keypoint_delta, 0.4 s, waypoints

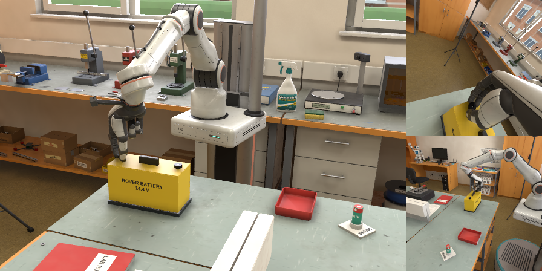R -243 529 1324, 1 100 -1, -37 2 93, 16, tips 22 48 176, 33 85 178, 8 86 178, -14 58 84, -30 58 76. Base. Camera 686, 1 33 94, 100 -2 0

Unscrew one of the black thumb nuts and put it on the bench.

R503500500506500528490499478t499508497i499497499m500496499r499502496l500501497 B500500500
